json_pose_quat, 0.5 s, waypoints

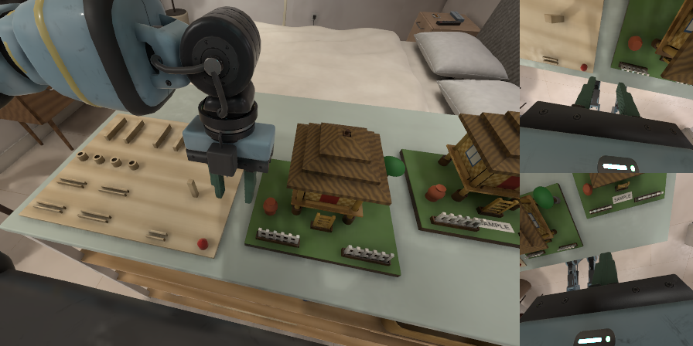R 418 -348 280, -1 0 -100, -1 -100 0, 0. L 393 97 152, -15 0 -99, -1 -100 0, 38. Base. Head 11 51. Camera 198 15 458, 61 13 -78, 20 -98 0
{"right": {"position": [0.418, -0.348, 0.280], "rotation": [0.002, -1.000, 0.004, 0.003], "gripper": 0.000}, "left": {"position": [0.393, 0.097, 0.152], "rotation": [0.002, 0.997, -0.004, -0.073], "gripper": 0.038}, "base": [0.000, 0.000, 0.000], "head": [0.201, 0.893]}

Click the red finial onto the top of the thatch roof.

{"right": {"position": [0.418, -0.348, 0.281]}, "left": {"position": [0.348, 0.161, 0.045], "rotation": [-0.002, 0.994, -0.002, -0.105]}}
